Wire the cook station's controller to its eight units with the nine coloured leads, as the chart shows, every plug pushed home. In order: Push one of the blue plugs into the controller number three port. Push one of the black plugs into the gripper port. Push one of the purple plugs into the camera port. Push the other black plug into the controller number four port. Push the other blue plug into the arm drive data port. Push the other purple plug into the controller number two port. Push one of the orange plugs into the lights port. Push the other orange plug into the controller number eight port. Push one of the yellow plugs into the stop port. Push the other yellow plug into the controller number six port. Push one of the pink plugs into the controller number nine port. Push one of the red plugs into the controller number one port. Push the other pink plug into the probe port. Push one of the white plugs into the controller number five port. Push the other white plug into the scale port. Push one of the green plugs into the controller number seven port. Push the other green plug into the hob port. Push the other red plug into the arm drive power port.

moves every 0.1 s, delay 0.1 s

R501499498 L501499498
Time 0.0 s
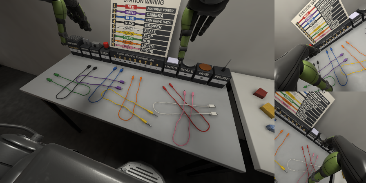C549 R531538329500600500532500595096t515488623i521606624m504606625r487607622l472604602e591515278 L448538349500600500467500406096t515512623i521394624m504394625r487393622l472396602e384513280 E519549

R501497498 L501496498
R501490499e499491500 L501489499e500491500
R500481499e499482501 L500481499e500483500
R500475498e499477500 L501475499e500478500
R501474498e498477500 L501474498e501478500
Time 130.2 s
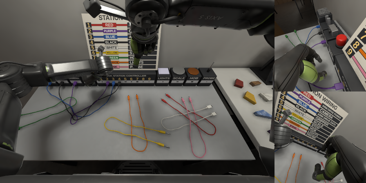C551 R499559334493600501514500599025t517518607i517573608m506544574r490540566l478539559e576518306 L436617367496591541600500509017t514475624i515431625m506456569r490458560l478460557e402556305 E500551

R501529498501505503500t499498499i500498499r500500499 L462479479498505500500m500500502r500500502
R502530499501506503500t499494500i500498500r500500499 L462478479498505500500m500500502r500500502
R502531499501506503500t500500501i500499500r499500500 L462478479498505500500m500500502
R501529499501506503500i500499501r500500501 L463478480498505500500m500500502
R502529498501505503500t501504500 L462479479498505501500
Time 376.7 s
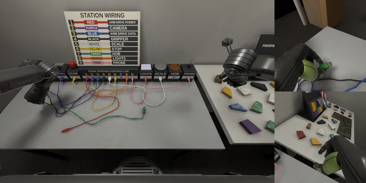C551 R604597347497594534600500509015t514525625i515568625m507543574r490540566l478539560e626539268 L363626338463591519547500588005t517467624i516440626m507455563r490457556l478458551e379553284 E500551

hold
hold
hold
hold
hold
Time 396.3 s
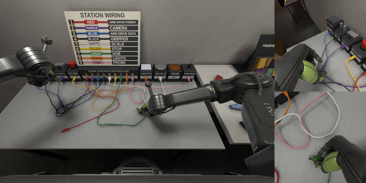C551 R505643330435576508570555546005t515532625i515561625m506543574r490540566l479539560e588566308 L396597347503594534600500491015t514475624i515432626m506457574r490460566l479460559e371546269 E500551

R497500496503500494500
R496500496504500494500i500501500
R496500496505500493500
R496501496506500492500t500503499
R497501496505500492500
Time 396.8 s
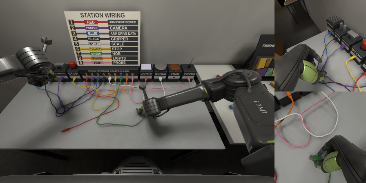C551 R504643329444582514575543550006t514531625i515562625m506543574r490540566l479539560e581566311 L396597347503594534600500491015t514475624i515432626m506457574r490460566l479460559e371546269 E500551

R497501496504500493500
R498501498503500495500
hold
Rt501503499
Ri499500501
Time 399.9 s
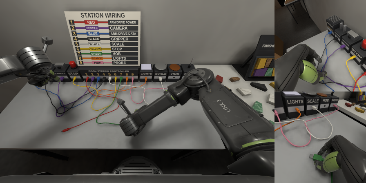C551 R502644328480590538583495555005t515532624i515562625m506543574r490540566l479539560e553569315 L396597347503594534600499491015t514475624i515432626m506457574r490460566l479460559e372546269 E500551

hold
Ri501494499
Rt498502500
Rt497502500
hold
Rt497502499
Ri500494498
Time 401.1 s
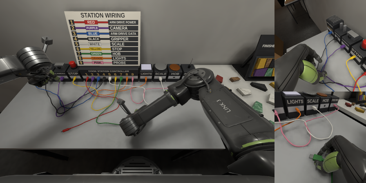C551 R502644328480590537584496555004t516532624i515561625m506543574r490540565l479539559e553569315 L396597347503594534600499491015t514475624i515432626m506457574r490460566l479460559e372546269 E500551

R501500499499499502500i504479492m500500497r500500497
Rm500500497r500500497l501501497
Rm500500497r500500497
hold
Rt500514495i500485494m500500497r500501497l500500498
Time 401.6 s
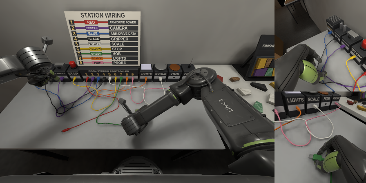C551 R502645328477591536583499556003t516533624i518560626m507544568r490540560l479540555e555569315 L396597347503594534600500491015t514475624i515432626m506457574r490460566l479460559e372546269 E500551

Rt500509498i499490497m500500497l500500498
R501499499m500500497r500501497l500500498
R501496499t501511497i502487496m500500497l500501498
R501494499t501514496i503485495m500501498r499501499
Rt501510497i502490497
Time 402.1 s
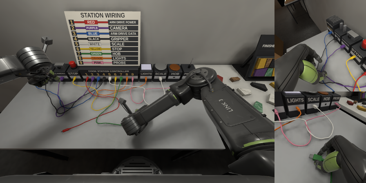C551 R502644328477591536583499556004t515533624i515561626m507544564r491541557l479540552e555568315 L396597347503594534600499491015t514475624i515432626m506457574r490460566l479460559e372546269 E500551

Rm500501499r499502499l500501499
hold
hold
R501498499
hold
R501497500
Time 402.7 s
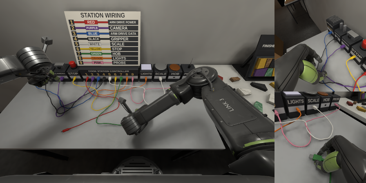C551 R502643328477591536583499556005t516533624i516561626m507545562r490543556l478542551e555568315 L396597347503594534600499491015t514475624i515432626m506457574r490460566l479460559e372546269 E500551

R501497500499499501500
R501495499
R501494499
hold
hold
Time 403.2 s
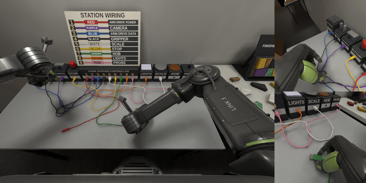C551 R501641328476591535582500557005t516533624i516561626m507545562r490543556l478542551e556566316 L396597347503594534600500491015t514475624i515432626m506457574r490460566l479460559e372546269 E500551

hold
R501498499
hold
R501497499
R501497499
R501496499
R501496499
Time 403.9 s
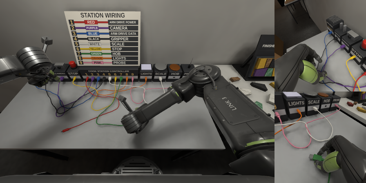C551 R502641328476591535582500557005t516533624i516561626m507545562r490543556l478542551e556566316 L396597347503594534600499491015t514475624i515432626m506457574r490460566l479460559e372546269 E500551

hold
hold
hold
R501504499
R501509499501501499500
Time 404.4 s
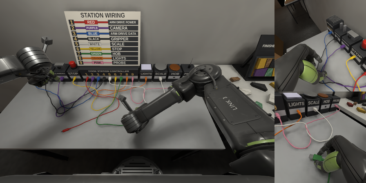C551 R502640328476591535582500557005t516533624i516561626m507545562r490543556l478542551e556565316 L396597347503594534600499491015t514475624i515432626m506457574r490460566l479460559e372546269 E500551

R501510499
R501508499
R500505499
R500503499
R501501499
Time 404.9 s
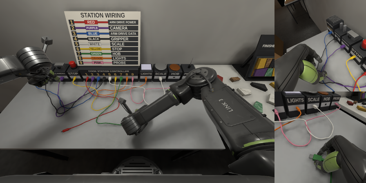C551 R502644328477591536583498556005t516533624i516561626m507545562r490543556l478542551e555568315 L396597347503594534600499491015t514475624i515432626m506457574r490460566l479460559e372546269 E500551

Rt501512496i501488496
R501501499500500499500t501514495i502486495
Rt501516495i502484494
Rt501518494i503482493
Rt502520493i504480492
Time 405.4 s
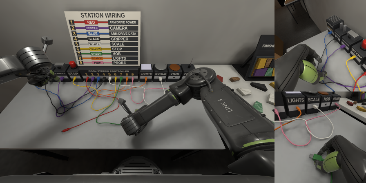C551 R502645328478591536583498556004t516533624i515560625m507545562r490543556l478542551e554569315 L396597347503594534600499491015t514475624i515432626m506457574r490460566l479460559e372546269 E500551

Rt502523492i504478491
R501499499
hold
hold
hold
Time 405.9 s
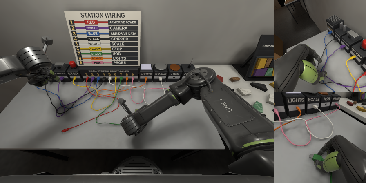C551 R502645328478591536583498556004t516533624i516560625m507545562r490543556l478542551e554568315 L396597347503594534600499491015t514475624i515432626m506457574r490460566l479460559e372546269 E500551

Rt501519493i503481493
Rt500508498i501492498
Rt500499500i500501500
hold
hold
hold
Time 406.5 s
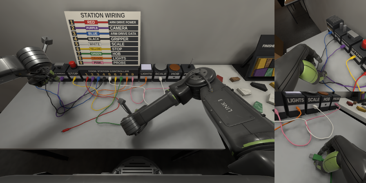C551 R502644328478591536583498556007t516532624i515562626m507545562r490543556l478542551e554568315 L396597347503594534600499491015t514475624i515432626m506457574r490460566l479460559e372546269 E500551

Rt499502500i500498500m500499508r500497507l501498506
Rt499508498i501491498m499499510r500497509l501497508
Rt500515495i502484494m500499506r500499505l501499504
Rt501521493i503479492m500500498r500501498l500501498
Rt501515495i502485495m500500497r500500497l501500498
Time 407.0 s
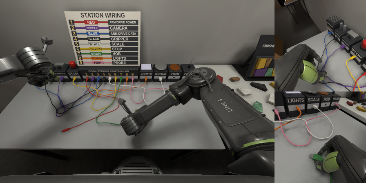C551 R502644328478591536583498556004t516533624i515561626m506544571r490540563l479539557e554568315 L396597347503594534600499491015t514475624i515432626m506457574r490460566l479460559e372546269 E500551

Rt501511497i502490497m500500497r500500497l500500498
Rt501509497i502491497m500500497r500501497l500501498
Rr500501497l500501498
Rm500500497l500501498
Ri501491497r500501498l500501498
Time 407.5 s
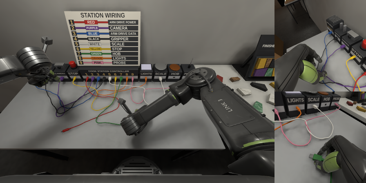C551 R502645328478591536583498556004t516533624i516561625m507544565r490542558l478541552e554568315 L396597347503594534600499491015t514475624i515432626m506457574r490460566l479460559e372546269 E500551

hold
Rm500501499r500501499
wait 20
R501497500
R502493500
R504484501500501501500
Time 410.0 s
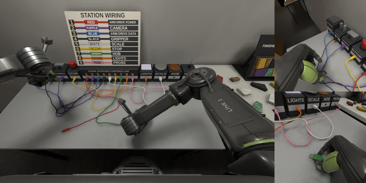C551 R502644328478591536583498556005t516533624i516561625m507545563r490543556l478542551e554568315 L396597347503594534600499491015t514475624i515432626m506457574r490460566l479460559e372546269 E500551

R508476504499502502500
R519475513499505502500
R530479522499508501500
R537484526499510500500
R538489527500511500500
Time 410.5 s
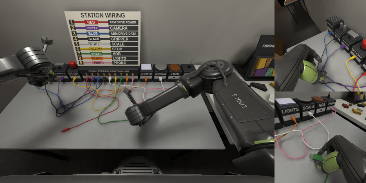C551 R509634334479591536587500550005t516533624i516561625m507545563r490543556l478542551e564560316 L396597347504594534600499491015t514475624i515432626m506457574r490460566l479460559e372546269 E500551

R539493528500512500500t502510498
R538495528500512499500
R539497528500512499500
R539499528499512500500
R539499528499512500500
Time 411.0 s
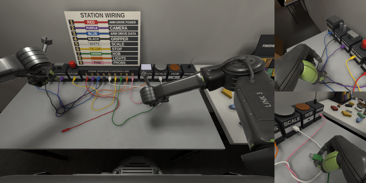C551 R530631349488591539595500530005t517533625i516561625m507545563r490543556l478542551e578555313 L396597347503594534600499491015t514475624i515432626m506457574r490460566l479460559e371546269 E500551

R539498528500511500500
R539499528500511500500
R539499528500512500500
R539501528500511500500
R536504527500508500500t500511496i501490497
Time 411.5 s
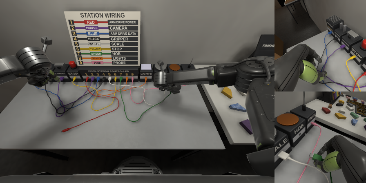C551 R551631365496592539600500508005t517533625i516561625m507545563r490543556l478542551e586555310 L396597347503594534600500491015t514475624i515432626m506457574r490460566l479460559e371546269 E500551

R529506523500505500500t501513495i502488496
R521506516t501515495i502486495
R511503508t501517494i502484494
Rt501514495i502486495m500500499
Rt500509498i501491498r500501499
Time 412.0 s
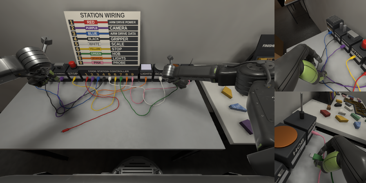C551 R564634376500592539600500500004t517534624i515561625m507545563r490543556l478542551e588557309 L396597347503594534600500491015t514475624i515432626m506457574r490460566l479460559e371546269 E500551

hold
hold
R500499503501500500500
R500499508502500500500
R500499511502500500500
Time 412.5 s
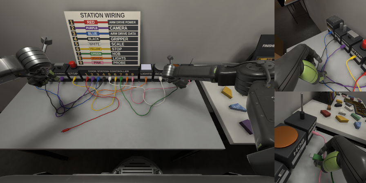C551 R564634377500592540600500500005t517533624i515562626m507545562r490543556l478542551e587557309 L396597347503594534600499491015t514475624i515432626m506457574r490460566l479460559e371546269 E500551

R500499512502500499500
R500499510
R501499508501500500500
R501499506
R501499504
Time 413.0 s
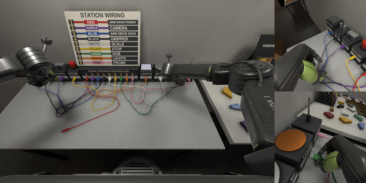C551 R564634383500591542600499500005t517533624i515562626m507545562r490543556l478542551e584558311 L396597347503594534600499491015t514475624i515432626m506457574r490460566l479460559e371546269 E500551

R501499503
R501499503
R501499502
hold
Rt501510497i502489497
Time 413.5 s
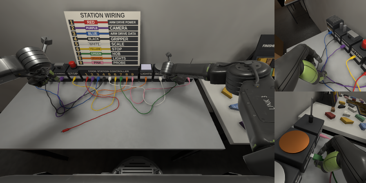C551 R564634385500591542600500500005t516533624i515562626m507545562r490543556l478542551e582559311 L396597347503594534600499491015t514475624i515432626m506457574r490460566l479460559e371546269 E500551

Rt501512496i502487496
R500499501500501500500t502517494i503483494m500500501
R499499504500505500500t503525490i505475489r500500501
R499499508500508500500t504527488i506472487
R499498511500508500500t505529487i506471486
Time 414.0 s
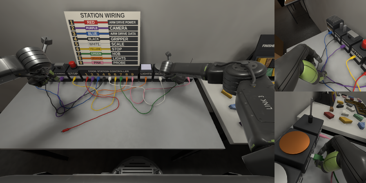C551 R564634386503591542600499495003t514534624i515561625m507545563r490543556l478542551e580559312 L396597347503594534600500491015t514475624i515432626m506457574r490460566l479460559e371546269 E500551

R498499510500507501500i506471486
R499499508500504501500t508528488i506470486r500500499
R500499505t509526488
R501499500501495500500
R502499497501490500500
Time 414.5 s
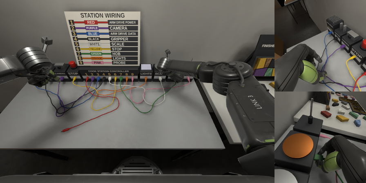C551 R564634389506591541599500488002t513536623i515562626m507545563r490543556l478542551e574561314 L396597347503594534600499491015t514475624i515432626m506457574r490460566l479460559e371546270 E500551

R502499497501492500500
hold
hold
hold
hold
Lt501504502i500494501
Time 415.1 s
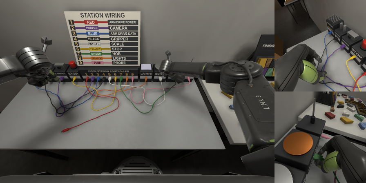C551 R564634388502591542600499496003t516535624i515561625m507545563r490543556l478542551e579560312 L396597347503594534600499491015t514475624i515432626m506457574r490460566l479460559e371546269 E500551

Lt500515503i499482502
Lt501525501i500474500
Lt500530498i500471497
Lt500523496
Lt500513497
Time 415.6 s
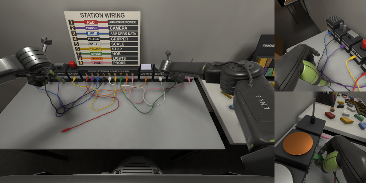C551 R564634388502591542600499496003t516535624i515561625m507545563r490543556l478542551e579560312 L396597347503594534600499491061t515504625i515399625m506457574r490460566l479460559e371546269 E500551

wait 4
Rt505524490i505474489m500501499
Rt505519493i504479492
Rt504512496i502486495
Rt502506498i501493498 L506500496500497501500t500485501i500512501
Rt499500500i499500500m500499501 L514503491500491501500t500483500
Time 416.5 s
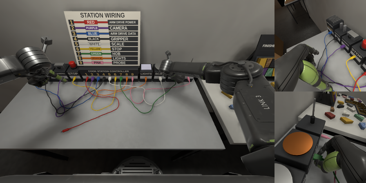C551 R564634388502591542600499496004t516534624i516561626m507546562r490543556l478542551e579560312 L396597347503594534600499491071t515512623i515397624m506457574r490460566l479460559e371546269 E500551

R501492496t500499500i500502500 L522506486500485500500t500486497i500512497
R503480491t500497500i500504500 L529509482499480499500t500490492i500510489
R511471483499499501500t500493500i500506500m500500502r500499502l500499501 L533510479499478500500t501489484i501512483e521494535
R522469475498498501500i500505500m500497504r500496504l501497503 L534511478499477500500t501490486i502510486e525489536
R530471469498498500500m500499506r500499505l500499504 L533510479499477500500t501489491i502510493e527487534
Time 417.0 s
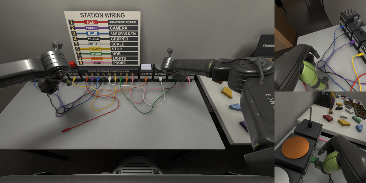C551 R566627384501591541600500497010t516530624i515566626m507545563r490543556l478542551e585555310 L408601339494594533598500520036t516489616i515419615m506457574r490460566l479460559e378545281 E500551

R534474466498497500500m499500506r500499503l501499503 L533510479498477499500t500490497i501510498e529489532
R534475466498497500500m499501506r500501504l500501504 L532510479498476499500t501489499i500505500e529489529
R534474467498497500500m500500502l501499504 L532510479498476499500i500505500e532489528
R534475467497497500500i500499500m500500502r500501503l501499504 L532510480499477499500t499504499i500502499e531488524
R534475467497497500500m500500502r500500502 L532510480499477499500t499500498i501507497m500500498r500499498l500500499e531488521
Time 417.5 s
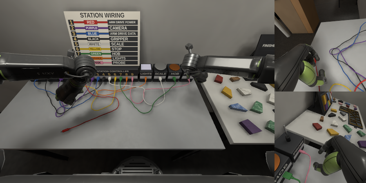C551 R582612367499592539600500502015t515526624i515569626m506543572r490541563l478540557e607544296 L424607328480594526581500559014t517473607i517431608m506457574r490460566l479460559e392539297 E500551

R534475466498498500500l500500501 L532511480499476499500t500501500i500502500m500500501r500499500l500501501e531490519
R533475467498498500500r500499501 L531510480499476498500t501498501r500500501e525496515
R529478470498497500500 L531510480499477498500t501499501i500499501l500500501e520507513
R522482477498498500500r500499501 L530511480499477499500t501494498i501506498m500499498r500500498l500499498e515513511
R513489486 L530511481499477499500t500498500i500500501m500499500r499500500l500499500e513511509
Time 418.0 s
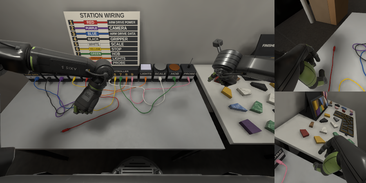C551 R600600350497594535600501508015t515525624i515569626m506543574r490541565l479539559e623541273 L440613317472595516549500587013t517474607i517434607m506457574r490460566l479461560e406536307 E500551

R504495494 L530511481499477498500t500497499i500502499m500500499r500500499l500500499
L529511481500477498500t500501501i500497501m500500501r500500501l500501501
L529511481500477498500e504517504
L530510481500477498500i500498501e505519504
L529510480499477499500e504515503
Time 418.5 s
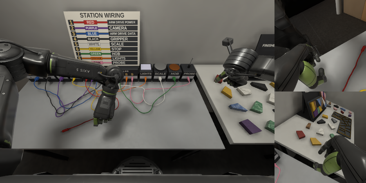C551 R603597347497594534600501508015t515525624i515569626m506543574r490540566l479539560e626541268 L457619307469595503508500600010t518471606i518435607m506456574r490460566l478461559e412543311 E500551

L529510480500477499500
L529511480500477499500
L526509482500480498500
R499498499 L519507486500484498500
L512504491500490499500
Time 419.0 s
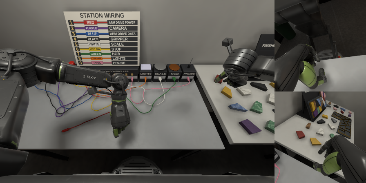C551 R603597347497594534600501508015t515525624i515569626m506543574r490540566l479539560e626541268 L473625296471595490467500595011t518471606i518435608m506456574r490460566l478461560e414550312 E500551

L504501496500495499500
hold
hold
L499499499
hold
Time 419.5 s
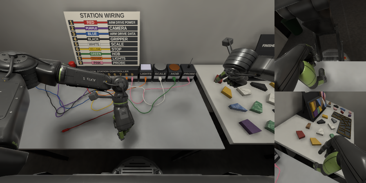C551 R603597347497594534600501508015t515525624i515569626m506543574r490540566l479539560e626541268 L476626294473596487458500591011t518471606i518435608m506456574r490460566l478461560e414551312 E500551

R498498499 L498500499
hold
hold
hold
B500503500
B502511500
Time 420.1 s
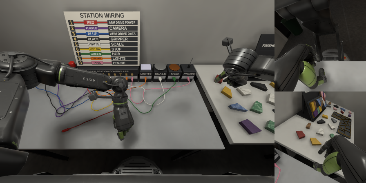C551 R603597347497594534600501508015t515525624i515569626m506543574r490540566l479539560e626541268 L476626294473596487458500591011t518471606i518435608m506456574r490460566l478461560e414551312 E500551

B504523500
R495497500500499499500 B506535500
B508545500
R495497499 B509554500
B510560499
